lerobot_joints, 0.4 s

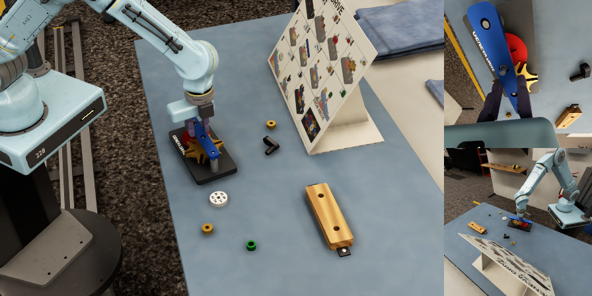R joints -7 40 14 96 -26 53 45, 580 147 78, -1 0 -100, 54 84 0, 25. Torso joints 536. Camera 1344 -786 1064, -46 60 -66, 83 56 -7
{"j1.pos": -6.5, "j2.pos": 40.3, "j3.pos": 13.7, "j4.pos": 96.2, "j5.pos": -26.3, "j6.pos": 52.9, "j7.pos": 44.6, "grip.pos": 35, "t1.pos": 535.6}

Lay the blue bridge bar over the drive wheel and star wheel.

{"j1.pos": -6.6, "j2.pos": 40.8, "j3.pos": 13.6, "j4.pos": 96.0, "j5.pos": -26.3, "j6.pos": 52.4, "j7.pos": 44.8, "grip.pos": 0, "t1.pos": 535.7}
